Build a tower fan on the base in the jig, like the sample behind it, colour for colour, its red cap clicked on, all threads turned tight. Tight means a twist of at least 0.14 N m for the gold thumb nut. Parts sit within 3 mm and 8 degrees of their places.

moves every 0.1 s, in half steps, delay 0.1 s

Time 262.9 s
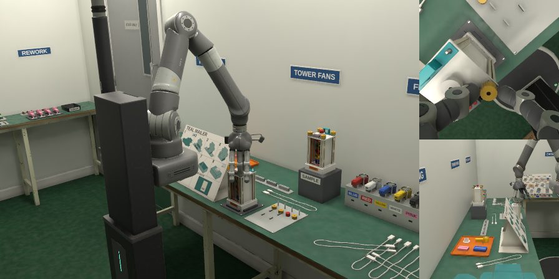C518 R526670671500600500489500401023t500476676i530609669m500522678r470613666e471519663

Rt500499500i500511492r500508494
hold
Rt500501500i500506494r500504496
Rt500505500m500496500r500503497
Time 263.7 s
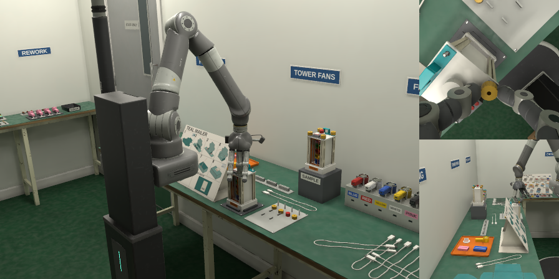C518 R526670671499600501473500404019t500478676i530619662m500520678r470621660e471519664

R498500499500604500500t500508497i500499501m500488495r500497502
R500500500500604500500t500510496i500495504m500487495r500493505
R501500498500602500500i500491507r500493505
R500500500500602500500i500491506m500488496r500496503
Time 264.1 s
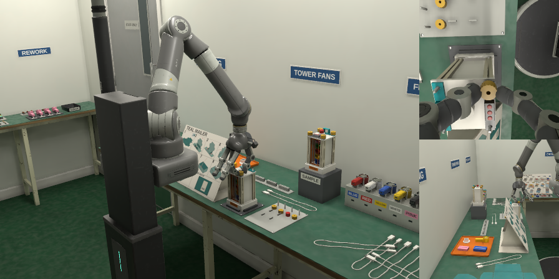C518 R526670671500600501412500452017t500478676i530617664m500518677r470612668e465523672

R501498498500604500500i500494505r500499500
R501498498498576499500i500494504r500501499e474524531
R499500497498532499500i500492505r500501499
R499500497500506500500i500494504
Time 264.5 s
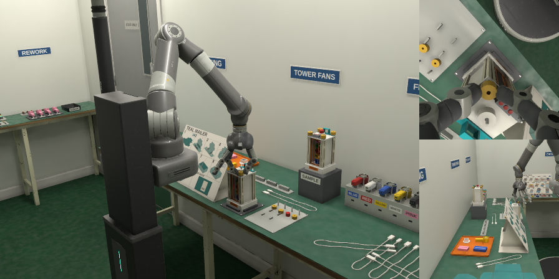C518 R526670671500600500401500514017t500478675i530608670m500518677r470604673e458530682

hold
Rt500509497i500498501r500506496
Rt500504498i500499500m500494498r500502499
Rt500499500i500501499m500501500r500501500
R501500498500472500500t500498500m500502500
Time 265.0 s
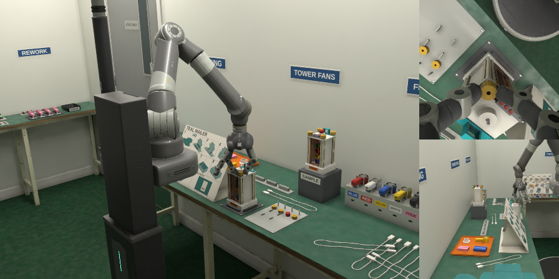C518 R526670671500600500401500514017t500478675i530602673m500518677r470604673e458530682

R501500498500428500500m500502500
R501498498500404500500r500499501
R500498500500398500500i500503498m500501500r500501499
R499500502500396500500r500502499
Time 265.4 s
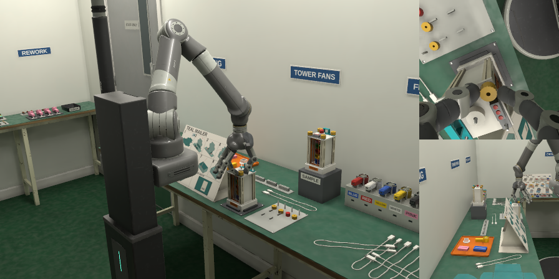C518 R526670671500600500405500469021t500476676i530604672m500521677r470604673e462525676

R499500502500396500500
R500500500500396500500r500502499
R500500500500398500500i500506497r500506496
R500498500500426500500t500499500i500511492m500501500r500509494
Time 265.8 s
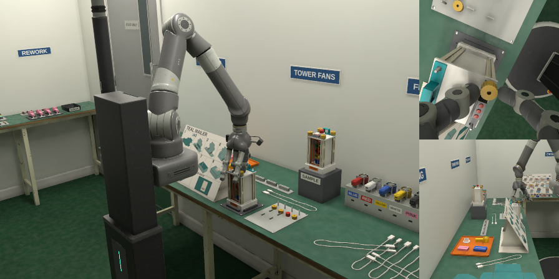C518 R526670671500600500457500410022t500476676i530606671m500521677r470606672e469520667

R500498500500468500500i500510493r500508494
Rr500508494
Ri500506495r500509492
Ri500507494
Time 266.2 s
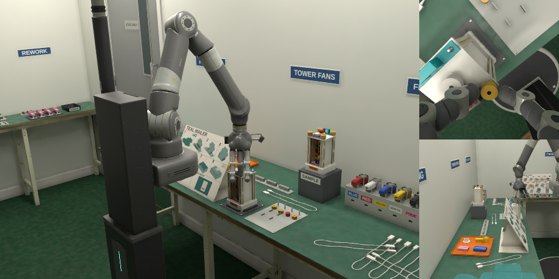C518 R526670671500600500490500400023t500475676i530617664m500522677r470612667e471519663

Rt500504500m500496500r500509492
hold
R500500500500528500500t500504500
R500500500500570500500t500501500m500499500
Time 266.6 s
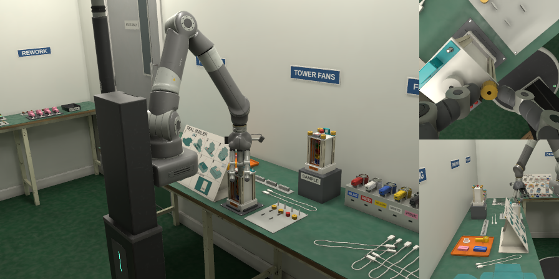C518 R526670671500600500489500401020t500477676i530624658m500520678r470619662e471519663

R500500500500596500500t500503499i500497503m500494498r500502498
R500502500500604500500t500507497i500493506m500488496r500498502
R501500498500604500500t500509497i500493506m500487495r500494505
R501500498500604500500t500510497i500492506m500486495r500493505
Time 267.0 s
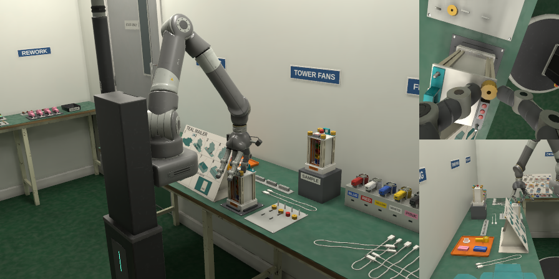C518 R526670671500600500431500428018t500478676i530622660m500519678r470619662e466522670

R501500498500604500500i500492506r500493505
R501500498500602500500i500492506r500494504e469530542
R499500497500574500500i500492505r500493504
R499500497500532500500i500493505r500493504
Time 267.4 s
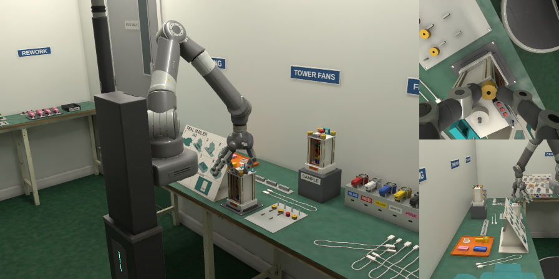C518 R526670671500600500400500500017t500479676i530612667m500518677r470611668e459529680

Ri500494503r500493504
Ri500495503r500493504
Rt500509497i500499500m500488496
Rt500504498i500502499m500494498r500499500
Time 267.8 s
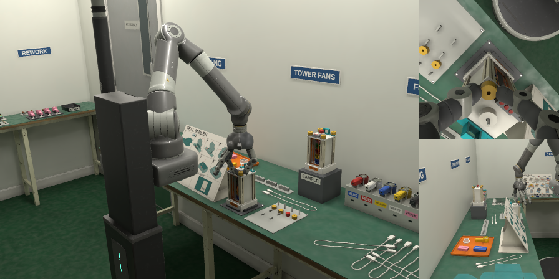C518 R526670671500600500401500514017t500479676i530604673m500518677r470602673e458530682

Rt500499500m500501500r500504498
R500500500500472500500t500498500m500502500
R501500498500430500500t500498500m500502500
R499500497500404500500
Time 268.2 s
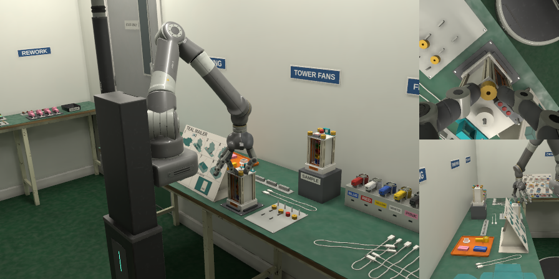C518 R526670671500600500400500505020t500477676i530606671m500520678r470604672e459529681

R500500500500396500500
R499500502500396500500
R499500502500396500500
R500500500500398500500i500503498r500502498
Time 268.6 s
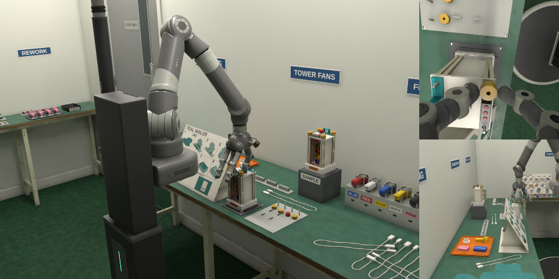C518 R526670671500600500432500427022t500476676i530606671m500521678r470605672e466523671

R500498500500398500500i500507495m500501500r500507495
R500498500500424500500i500512491r500513491
R500500500500468500500t500499500i500512491m500501500r500514490
Ri500510493r500510492
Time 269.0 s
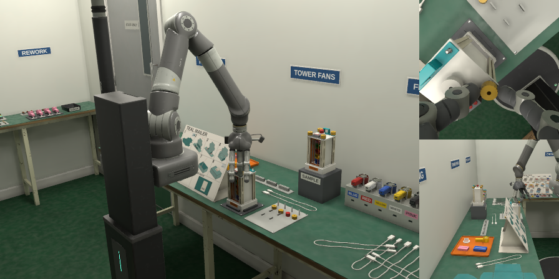C518 R526670671500600500490500401023t500476676i530614665m500522678r470614666e471519663

R500500500
Rt500501500i500505496r500506495
Rt500505500m500496500
hold
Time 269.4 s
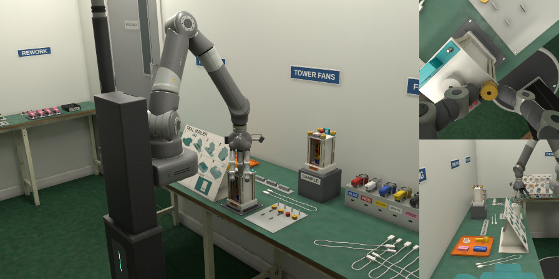C518 R526670671500600500490500401023t500475676i530622659m500522678r470623658e471519663

R500500500500528500500t500505500m500496500
R500500500500570500500t500502499m500497499r500499501
R500500500500596500500t500505498i500497503m500492497r500494505
R500502500500604500500t500508496i500493506m500487495r500493506
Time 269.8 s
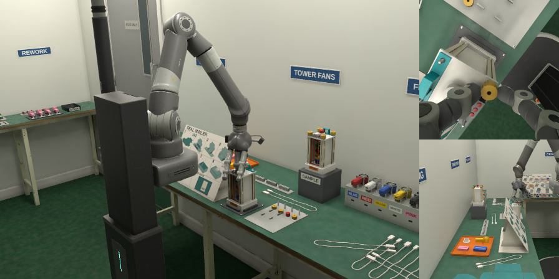C518 R526670671500600500456500410019t500478676i530624657m500520678r470624657e469520666

R500500500500604500500t500509496i500492506m500487495r500492506
R500500500500604500500t500510496i500492506m500486495r500492506e472522539
R499500497500604500500t500510497i500492506r500492506
R499498497500604500500i500492505r500492505
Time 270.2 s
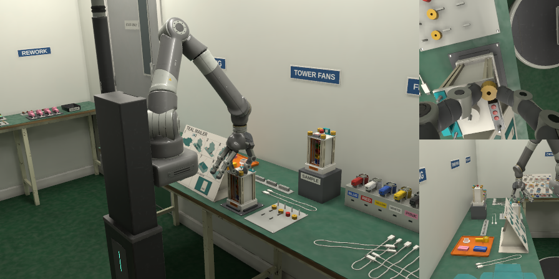C518 R526670671500600500404500470017t500479675i530615665m500518677r470615665e463525675

R500500500500576500500i500492505r500492505
R500500500500532500500i500492505r500492505
Ri500492505r500492505
Rt500508497i500492505m500489496r500492505
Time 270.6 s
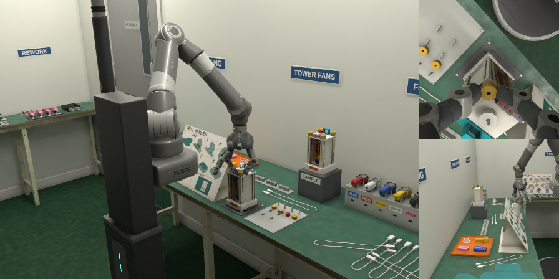C518 R526670671500600500401500515017t500479676i530607670m500518677r470606670e458530682

Rt500509497i500494503m500488496r500493504
Rt500504499i500499500m500494498r500499500
Rt500499500i500504497m500501500r500505497
R499500497500472500500t500498500m500502500
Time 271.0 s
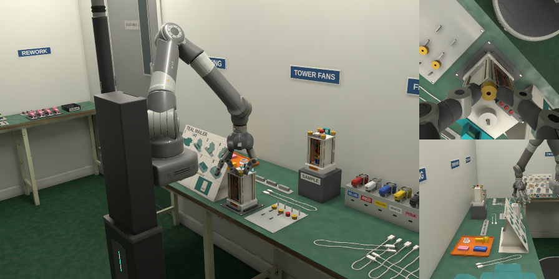C518 R526670671500600500401500514017t500478676i530599674m500519678r470599675e458530682

R499500497500428500500t500498500i500504498m500502500r500504498
R500500500500404500500
R500500500500398500500
R499498502500396500500
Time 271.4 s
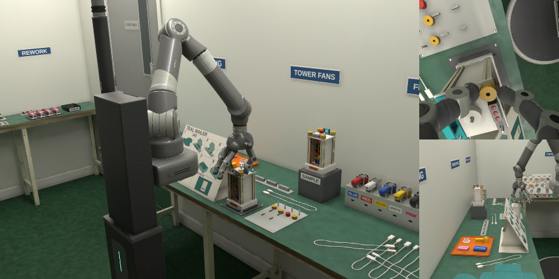C518 R526670671500600500408500460022t500476676i530604671m500521678r470604672e462526676

R500498500500396500500
R500500500500396500500
R500500500500398500500i500507496m500501500r500508495
R500500500500426500500i500510494r500510494
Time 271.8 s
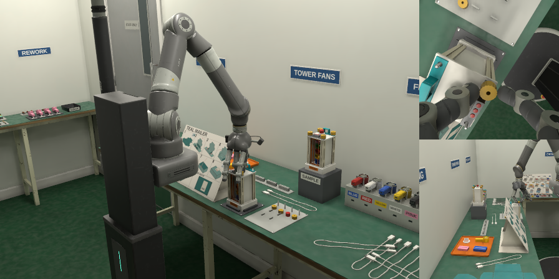C518 R526670671500600500466500406022t500476676i530605671m500521678r470604672e469520667

R500500500500468500500t500499500i500512492m500501500r500512492
Ri500509493r500509493
Rr500506495
Rt500501499i500508493r500509493
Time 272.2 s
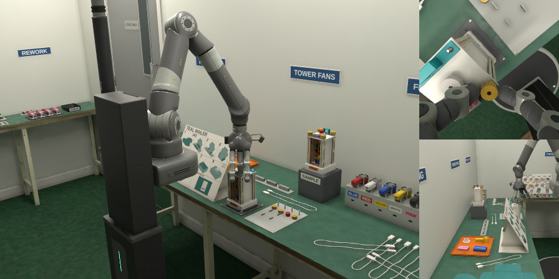C518 R526670671500600500490500401024t500475676i530617663m500522678r470617663e471519664

Rt500506499m500496500
Rt500505500i500505496
R500500500502528501500t500505500m500496500
R500500500502570501500t500501499i500500501m500497498r500499501
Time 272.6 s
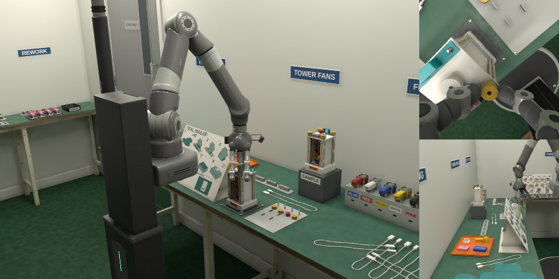C518 R526670671500600500486500401019t500478676i530625657m500520678r470625657e471519664

R500500500500596500500t500504498i500494505m500491497r500496503
R500500500500604500500t500508496i500493506m500486494r500492507
R500500500500604500500i500490508m500487495r500493506
R501498498500604500500t500509497i500493505m500487495r500492506e469524540
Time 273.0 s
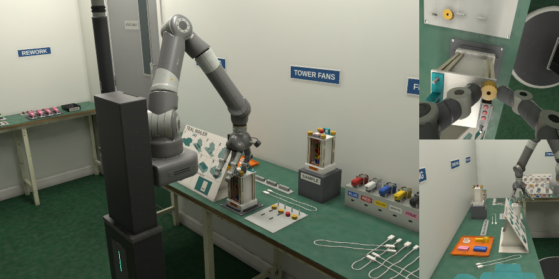C518 R526670671500600501424501435017t500478675i530616664m500519677r470620661e466522670

R501498498500604500500i500495504r500492506
R500498500500602500500i500498501r500492506
R500498500500574500500r500492505
R499498497500532500500
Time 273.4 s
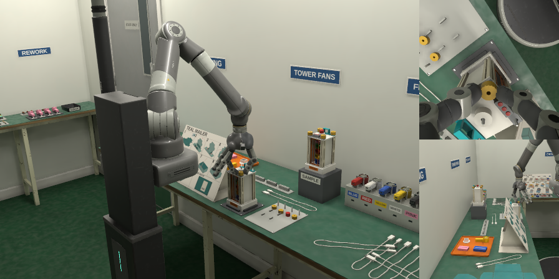C518 R526670671500600501400500507017t500478675i530608670m500518677r470611668e459529680

R499498497i500496503r500497502
R501498498500500500500t500508498i500494504m500490497r500495503
R500498500t500507498i500496503m500491498
Ri500501499m500490497r500498501
